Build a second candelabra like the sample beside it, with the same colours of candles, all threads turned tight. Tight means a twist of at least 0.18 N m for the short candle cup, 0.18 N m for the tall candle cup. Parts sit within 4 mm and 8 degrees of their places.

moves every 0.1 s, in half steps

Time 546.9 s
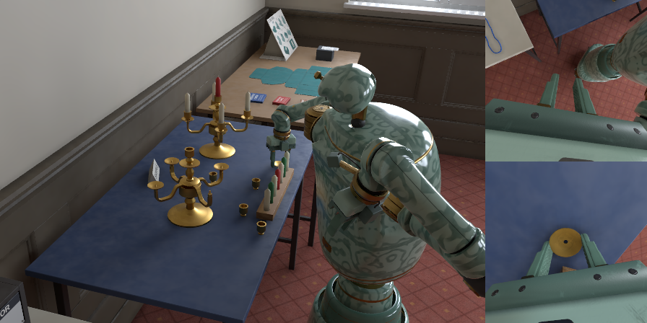C527 R545750732499600500595501530049e604663704 L554657477474590535580500560026e619656444

R499474502
R495448498498500499500
R473434472491506496500
R446436445484512493500e464476517
R426440421477514492500e453488521
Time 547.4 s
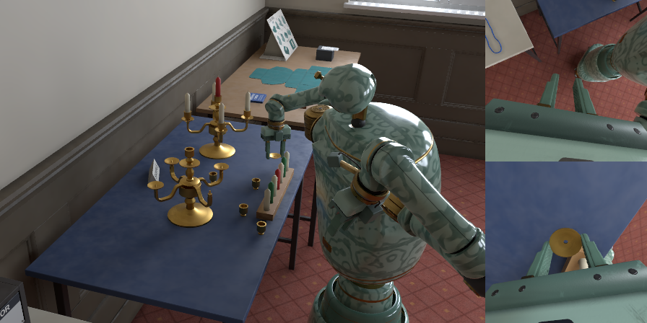C527 R537737725502600493597500525049e601657706 L554657477474590535580500560026e619656444

R425442405476516494500e454496519
R430442396480518495500e462500516
R437444391484518497500e467504514
R441444388486518498500e466510513
R446446386489518500500e459514512
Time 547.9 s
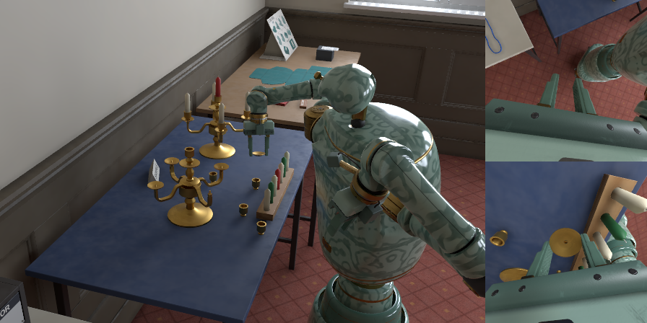C527 R520722697503597477600499509049e590657710 L554657478474590535580500560026e619656444

R449446385491518500500e457516513
R451448384493518501500e443518514
R452450382496520500500e430520514
R453454380497520501500e414520512
R453458380500520500500e397516509
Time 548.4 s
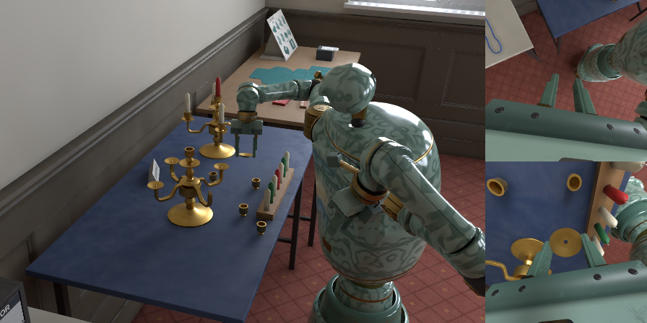C527 R507710666499597474600499492049e574662713 L554657477474590535580500560026e619656444

R453460380502522501500
R453464380504522500500
R451468379506524501500
R449474379506524501500
R448480378509524500500
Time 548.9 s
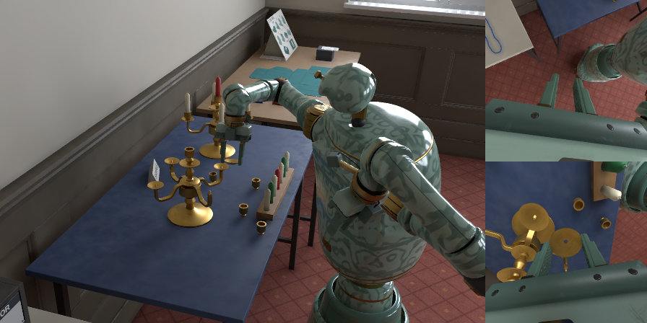C527 R495702635495598481596499472049e538661708 L554657478474590535580500560026e619656444

R445488379512526497500
R442498382515528496500
R440508385516528494500
R439516391517528492500
R447518413516524494500
